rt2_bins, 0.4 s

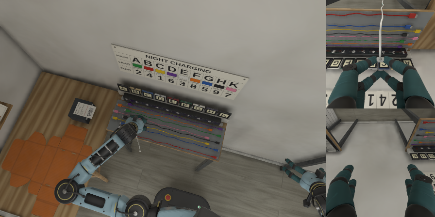R 391 -349 1229, 57 0 -82, 0 100 0, 112, tips 19 -66 131, 19 66 131, -19 66 131, -19 -66 131. L 451 369 1061, 54 0 -84, 0 100 0, 9, tips 19 12 130, 19 -14 130, -19 -5 130, -19 5 130. Base. Camera 150 156 2227, 32 9 -94, 27 -96 0

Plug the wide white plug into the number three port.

0 128 128 128 128 128 128 0 128 128 128 128 128 128 128 128 128 128 128 128 159 129 72 128 97 128 255 128 128 128 128 128 128 128 128 128 128 128 128 128 128 128
